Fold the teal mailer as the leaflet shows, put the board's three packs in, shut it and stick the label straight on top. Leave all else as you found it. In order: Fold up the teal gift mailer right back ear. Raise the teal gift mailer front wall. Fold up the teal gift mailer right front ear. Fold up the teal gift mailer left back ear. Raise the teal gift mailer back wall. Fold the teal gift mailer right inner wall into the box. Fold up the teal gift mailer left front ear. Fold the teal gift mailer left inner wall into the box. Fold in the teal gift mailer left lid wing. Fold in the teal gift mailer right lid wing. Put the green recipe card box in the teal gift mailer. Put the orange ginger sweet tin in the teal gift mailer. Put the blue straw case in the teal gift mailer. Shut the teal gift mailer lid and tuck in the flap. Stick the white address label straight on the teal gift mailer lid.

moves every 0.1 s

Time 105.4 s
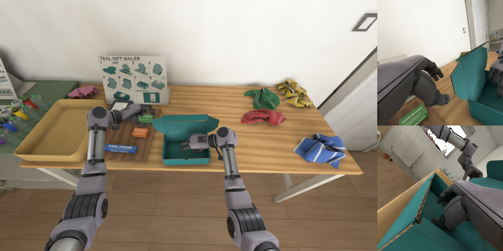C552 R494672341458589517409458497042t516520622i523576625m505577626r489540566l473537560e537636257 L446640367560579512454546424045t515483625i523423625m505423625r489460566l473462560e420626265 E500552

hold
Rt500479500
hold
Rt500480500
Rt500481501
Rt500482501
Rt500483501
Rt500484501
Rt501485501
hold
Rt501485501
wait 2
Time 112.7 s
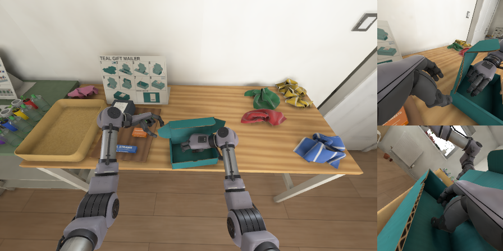C552 R495672341458589516409458497040t517522623i523576625m505577626r489540566l473537560e537637257 L455646355561576479454512412050t519488625i523423625m505423625r489460566l473462559e428627266 E500552

Rt496477501 L484501495t496496499
Rt496476501 Lt497496500
Lt499497500
Rt496475500
Rt495474500
hold
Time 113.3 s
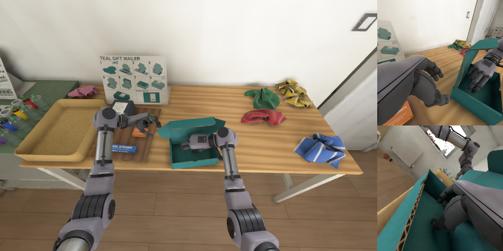C552 R494672341458589516409458497041t516521623i523576625m505577626r489540566l473537560e537637257 L453646354561576479454512412045t515484625i523423625m505423625r489460566l473462559e425627265 E500552

Rt495474500 L500500500
hold
Rt495474500
hold
Rt494474499
hold
L500499502504499500500
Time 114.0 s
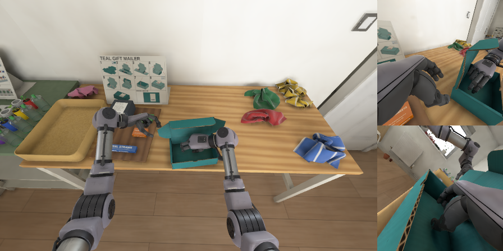C552 R494672341458589516409458497042t516520623i523576625m505577626r489540566l473537560e537637257 L453646355561576479454512412045t515484625i523423625m505423625r489460566l473462559e425627266 E500552

Rt495475500 L502496506511498501500
Rt495476500 L505494511519496502500
Rt495477500 L510492516527494502500
L515493516526494501500
